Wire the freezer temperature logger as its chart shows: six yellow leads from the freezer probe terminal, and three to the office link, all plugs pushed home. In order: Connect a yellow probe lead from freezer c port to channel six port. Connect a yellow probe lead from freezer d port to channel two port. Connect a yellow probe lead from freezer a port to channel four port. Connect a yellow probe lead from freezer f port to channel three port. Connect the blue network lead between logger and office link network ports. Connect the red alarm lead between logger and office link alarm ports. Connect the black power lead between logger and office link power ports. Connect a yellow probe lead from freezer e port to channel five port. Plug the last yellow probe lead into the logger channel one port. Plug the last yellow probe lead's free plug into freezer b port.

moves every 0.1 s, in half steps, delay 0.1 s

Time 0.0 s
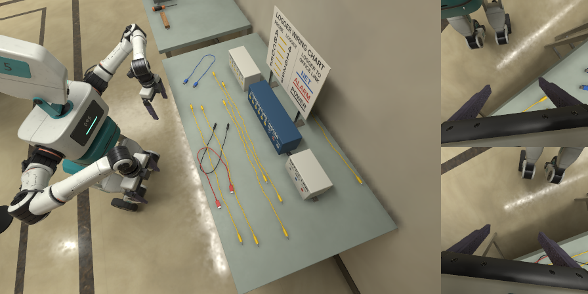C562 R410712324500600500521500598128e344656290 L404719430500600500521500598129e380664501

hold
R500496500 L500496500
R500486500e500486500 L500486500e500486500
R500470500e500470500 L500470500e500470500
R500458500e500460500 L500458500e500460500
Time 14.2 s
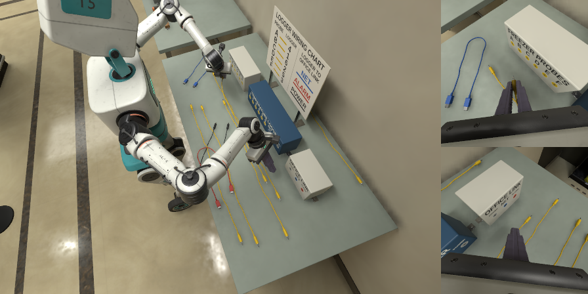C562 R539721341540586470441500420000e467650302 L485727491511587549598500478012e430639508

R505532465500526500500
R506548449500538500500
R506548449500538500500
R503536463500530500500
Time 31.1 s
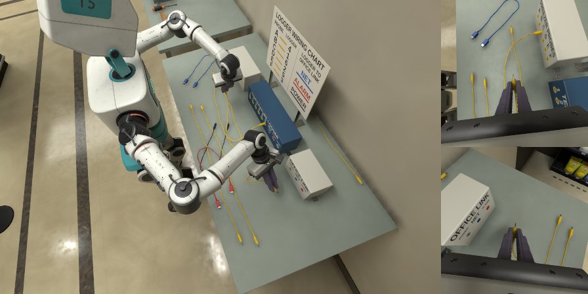C562 R537721325534586463426500432011e462653296 L487711452488592537595500532011e443640479

R470488614501466502500e520484525 L498472531500538500500e475452530
R469490612501468502500e526486530 L494500541500546500500
R470492614501468502500e528482536 L494518546500550500500
R470492614500466500500e530482542 L495522548500550500500
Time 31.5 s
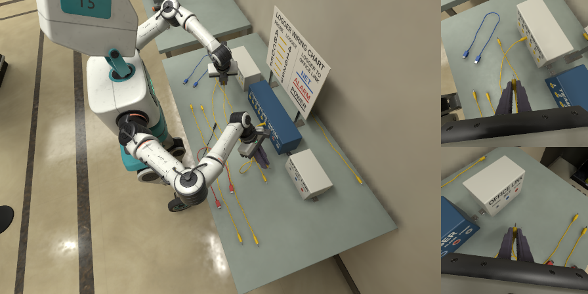C562 R530719349542586472446499416011e466649301 L486707459500592539600500502011e438631486

R470494614502466499500e531484547 L492524547500550500500
R469498615503466500500e531484551 L494524546500550500500e470510572
R469500615501466502500e532484558 L494524546500550500500e468516572
R469500612501466502500e531488564 L494526546500550500500
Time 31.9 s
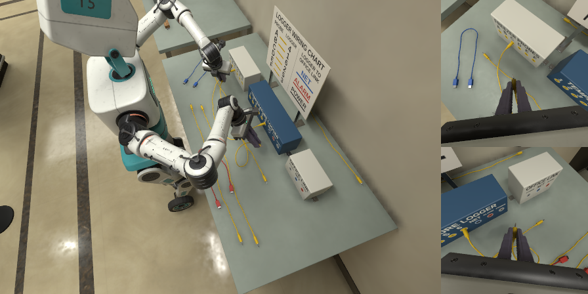C562 R524718374548586484469500405011e473645312 L485712469515592536593499464011e432631501

R470502614501466502500e529490565 L494524546500552500500
R469506612500466500500e528494571 L492522547500552500500
R469510612502468499500e525500570 L492524547501550502500
R472512613503468500500e521500571 L494524546500550500500
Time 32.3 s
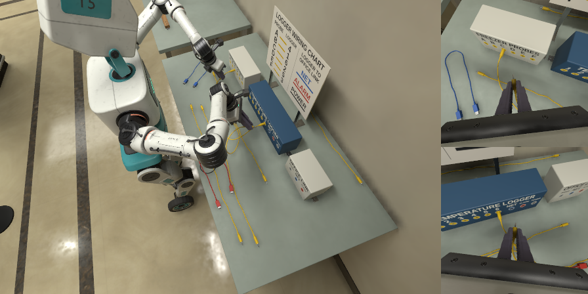C562 R517718399550587496494499400011e480643327 L484717480527592528572499431011e422634516

R472514613501466502500e518502573 L496526547500548500500
R470512614500466500500e514504576 L501530546500546500500
R474516612502466499500e510508574 L512536541500538500500
R481520604502470499500 L520540532500526500500
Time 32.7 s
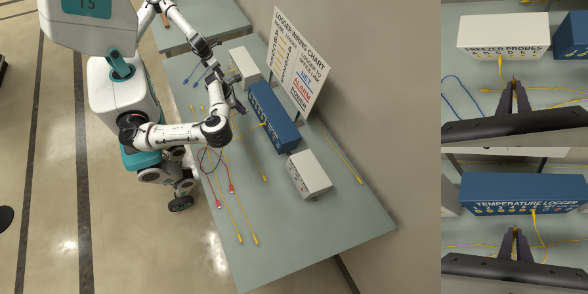C562 R511721424549587508519499402011e484643344 L483724490535592516544499410011e410639529

R501534585502476499500 L526540523500514500500
R521546564503484500500 L526534516500506500500
R528544536501492502500 L520524508
R526532516 L513514505
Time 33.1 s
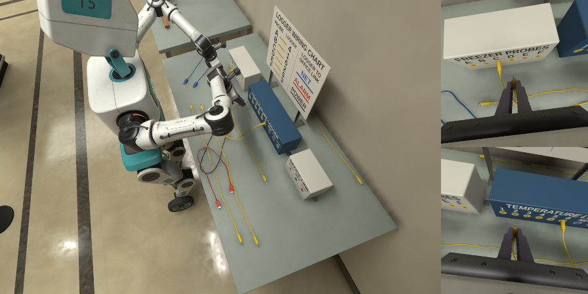C562 R512730442547587516534500406011e486648358 L489732494536592513535499406011e409645531

R515516504 L507506503
hold
hold
hold
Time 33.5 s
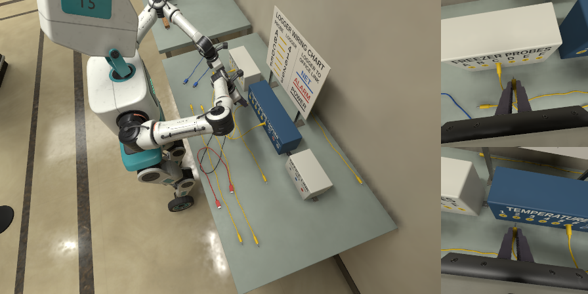C562 R515732443547587517534500406011e486651360 L490733495536592513535499406011e410646531

R502500499
hold
hold
L508500501502502499500
L519498506
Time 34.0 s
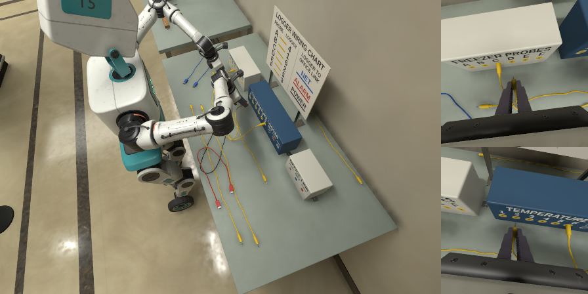C562 R515733443547587517534500406011e486651360 L490733495536592513535499406011e410646531

R507500503502500499500 L529498509
R516498506 L537498511
R520498508 L534498510
R520498508 L526498509502500499500
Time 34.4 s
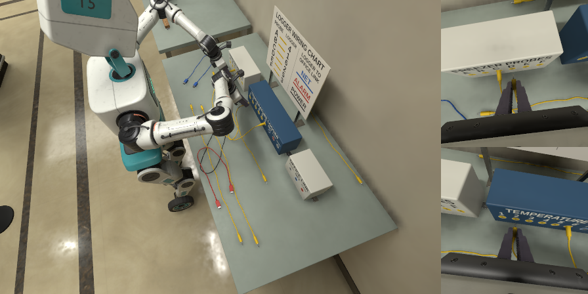C562 R517732443547586517534500406011e486652360 L496733496537592513534500406011e413647529

R521498509 L521498509
R527498510500500497500 L526498509
R529494509 L529494509500502497500e510494490
R527492508502500496500 L526492509501502494500e505492494
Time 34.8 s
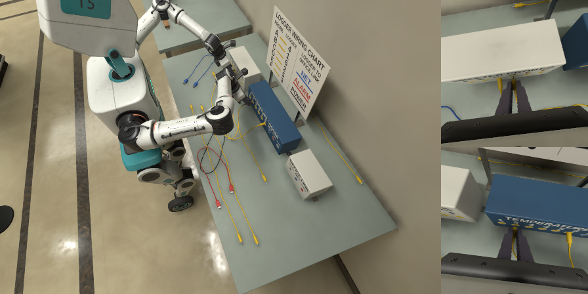C562 R521732445547587517534500406011e486653361 L500733498536592514534500406011e416648527

R530492511 L529492509e503498498
R531496510 L530496511
R533498511 L531498510503500490500
R533502511 L531500510
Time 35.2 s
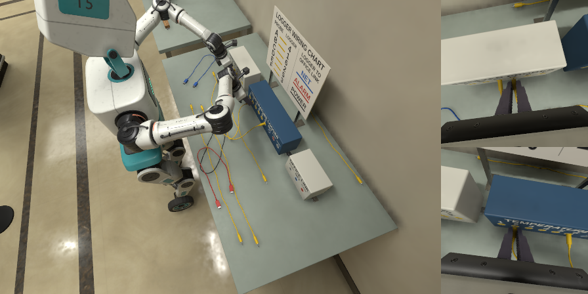C562 R521732445545588516534500406011e486653362 L501733498535593513533501406011e417647526

R529498509504500492500 L526498509
R529496509 L526496509
R519496506 L519496506
R508498501504500495500 L508498501501500494500
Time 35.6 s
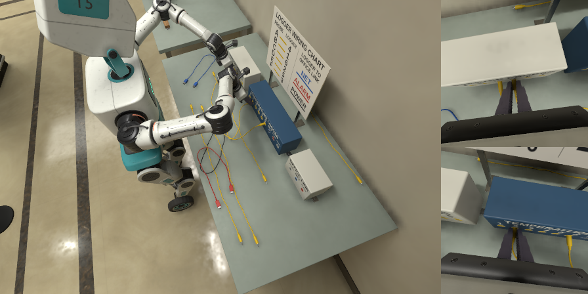C562 R522732445546587516534500406011e486653362 L502733499536592514534501406011e417647526

R506498501502500496500 L506498501
L506498501
L506498501
hold
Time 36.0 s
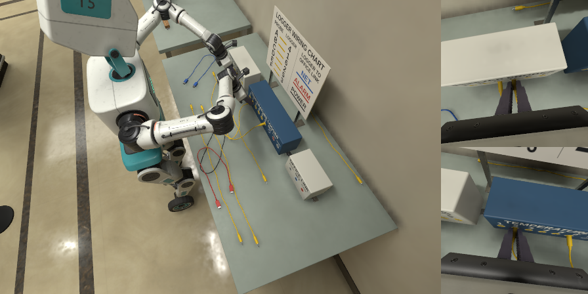C562 R522732445547587517534500406011e486653362 L502733499537592514534501406011e416647527

R506498501
R503500500 L503498500
R500500497502500499513 L499498498499500498513
R499500498
hold
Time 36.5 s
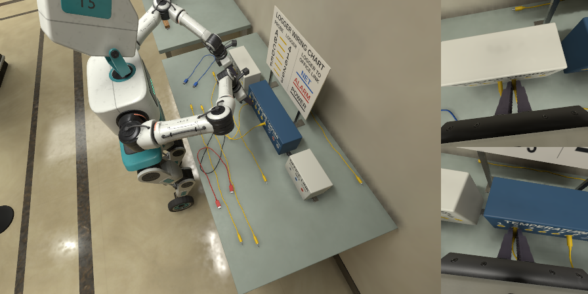C562 R522732445547586518534501406013e486653361 L502733499537592514534500406011e416647527

hold
L497500500
hold
R500498500
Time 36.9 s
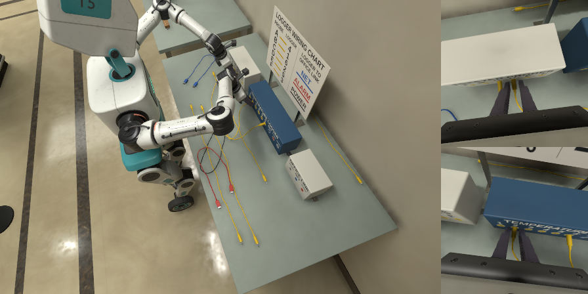C562 R522732445548586518534501406024e486653361 L502732498538592514534500406024e416647527

R493486497 L497492500
R484470492e497474492 L492482499
R478454469500510500500 L481462494500496500500
R476444441500524500500 L471448494500490500500
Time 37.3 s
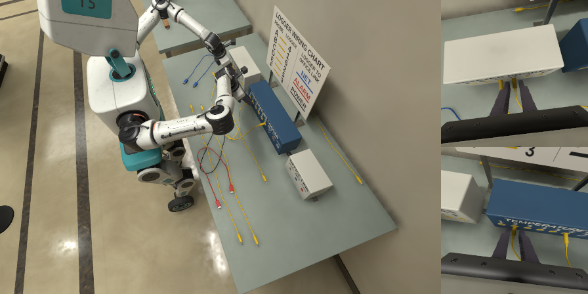C562 R520728443548586517533501406024e486650360 L500730498538592514534500406024e415646527

R488456410500540500500 L463460497502472499500
R507482385498554501500 L458484503502452496500
R519500371498560501500e497492448 L460504509502440496500e516484481
R521506367498562501500e495494447 L462514512503438498500
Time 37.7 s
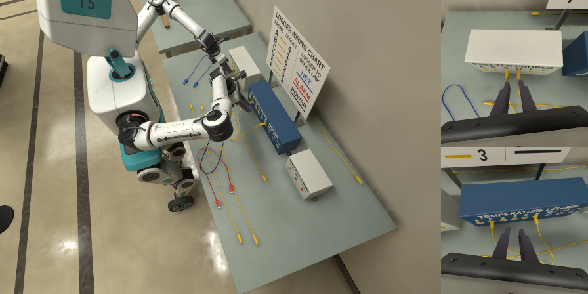C562 R518721423551586501501501400024e485644350 L492723498535591524557500418024e412641528

R520510368500564503500e495502447 L462518512503438498500
R520514368500564503500e493508446 L462520512503436498500
R519518371498562501500e492510447 L464518511505436497500
R519522371498560501500e490512448 L464518511506438498500
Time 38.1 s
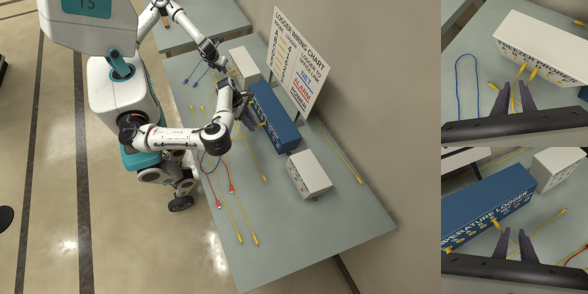C562 R523723394545587479456501410024e484644338 L484727501521589540589500454024e418640523

R520524373498560501500 L461518511504438499500
R519528374498560501500 L462518512504438499500
R517530378500558500500 L466516511504442499500
R517530385499556498500 L471514508503450500500
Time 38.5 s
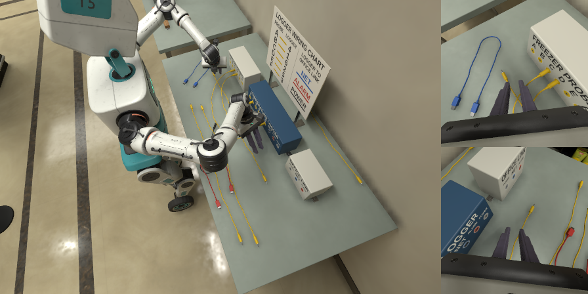C562 R527728366530587461421500439024e481648326 L476731503501587549600500498024e423643519

R512526410497542500500 L477510506503462500500
R508516443500526500500 L485508503503476500500
R505506472500514500500 L492504503
L498502501500498500500
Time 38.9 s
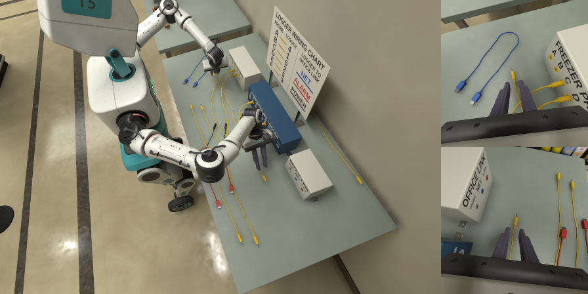C562 R529733349518587454407500464024e479652319 L471733505489586549597499523024e426646517

R501500502
L500500500
hold
R503504490 L498504511500498500500
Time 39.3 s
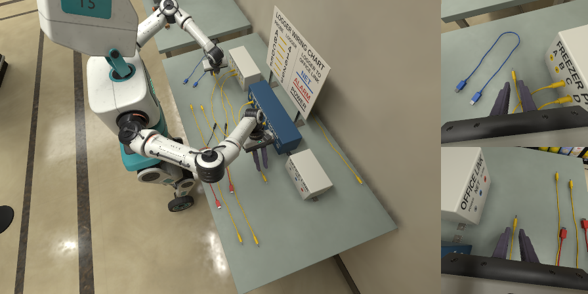C562 R529733349518587454406500465024e479653319 L471733505489586549597499523024e426646517

R508510477500502500500 L494512526500494500500
R515524465e496504491 L491524539500492500500
R518536460500502500500 L490536544500492500500
R512538472 L493540535
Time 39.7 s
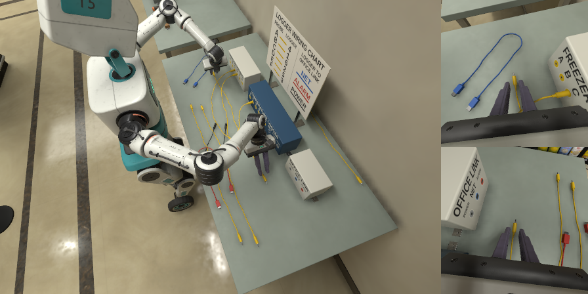C562 R531737343517587453406500466024e478653317 L470737511487586549596499528024e424647519

R504534488 L498534514500498500500
R500524497 L500522503
R500512500499500498476 L500512500500500500476
hold
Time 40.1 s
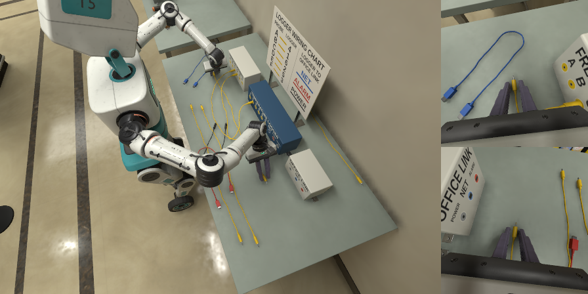C562 R532743340517587453406500466024e478656317 L469743514485586548596500529024e424651521

hold
hold
L502500499
hold
